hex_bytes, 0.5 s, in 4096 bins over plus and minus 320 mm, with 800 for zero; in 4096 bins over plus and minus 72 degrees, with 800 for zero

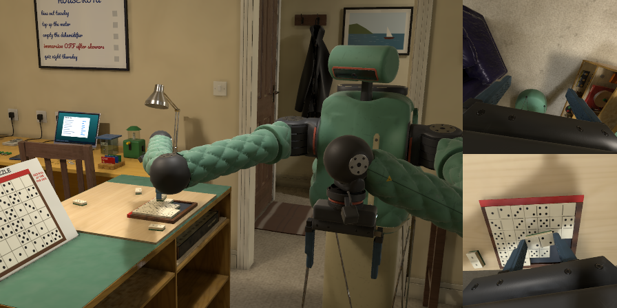R -268 577 1821, -1 100 0, 15 0 99, 53. L 214 410 854, 0 100 0, -93 0 36, 110. Base. Camera 652, 0 22 98, 100 -1 0

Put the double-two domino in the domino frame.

6297AB84B7FB7FF90E9757FE8027FF800800800000800800800
